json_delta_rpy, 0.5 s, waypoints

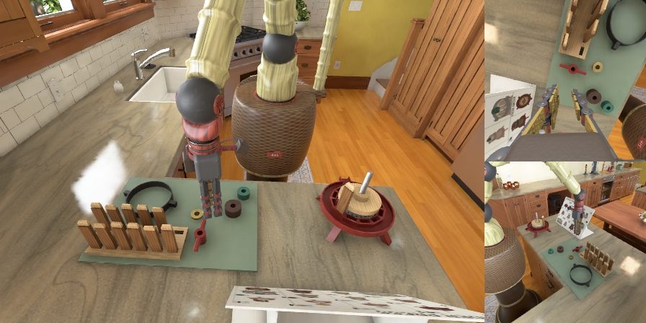R 613 -208 187, 0 1 -100, -96 -27 0, 28. Base. Camera 1028 -127 653, -79 -1 -62, -2 100 1

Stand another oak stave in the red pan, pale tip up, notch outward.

{"arm": {"position": {"x": 27.0, "y": -115.7, "z": -29.7}, "rotation": {"roll": -0.6, "pitch": -0.4, "yaw": -17.9}}, "base": {"forward": 0.1, "left": -0.1, "turn_left": 0.0}}
